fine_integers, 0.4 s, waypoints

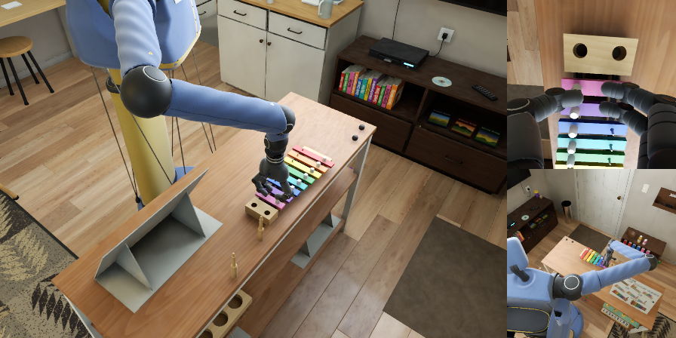R 601 -511 67, 0 -1 -100, -89 45 0, 22, tips 0 -23 159, 15 22 161, -15 22 160. Base. Camera 700 -1465 1131, -13 71 -70, 98 18 1
60087,-51091,6667,16385,-26725,107,2238,0,-2292,15886,1517,2200,16070,-1517,2193,16047,0,0,0

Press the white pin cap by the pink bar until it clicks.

60038,-51049,5245,16369,-26703,60,2237,0,-2284,15892,1517,2211,16061,-1517,2193,15970,0,0,-4
